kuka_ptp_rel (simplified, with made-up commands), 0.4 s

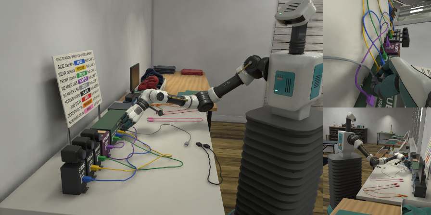R joints 29 42 79 50 -53 -70, 607 -536 847, 47 -47 -75, 71 71 0, 3, tips 16 34 124, 16 59 125, 6 44 71, -10 40 63, -21 39 56. Torso joints 283. Base. Camera 1225 519 1325, -61 -74 -28, -78 63 2

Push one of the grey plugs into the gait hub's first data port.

PTP_REL {A1 -0.38, A2 1.14, A3 0.09, A4 1.76, A5 -0.01, A6 -0.62}
GRIP(0.0)
SET_middle({middle_x 0.1, middle_y 0.2, middle_z -4.1})
SET_ring({ring_x 0.2, ring_y 0.8, ring_z -3.7})
SET_little({little_x -0.6, little_y 0.0, little_z -3.2})
